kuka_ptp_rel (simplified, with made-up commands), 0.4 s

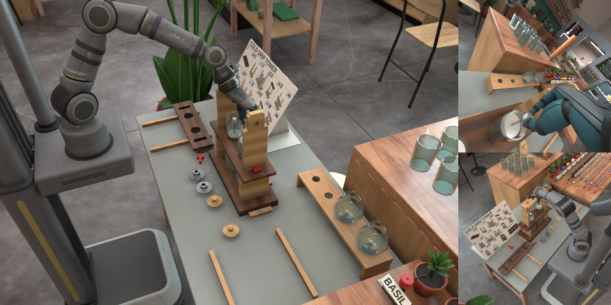R joints -25 27 -44 100 -17 34 60, 524 -168 293, 0 -2 -100, 50 -86 2, 2, tips 13 30 104, 13 51 105, 6 38 53. Torso joints 577. Base. Camera 173 -1024 1011, 24 70 -67, 94 -34 -3

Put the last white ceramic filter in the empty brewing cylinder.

PTP_REL {A1 0.38, A2 3.53, A3 0.50, A4 1.91, A5 0.56, A6 -4.50, A7 2.01}
GRIP(0.0)
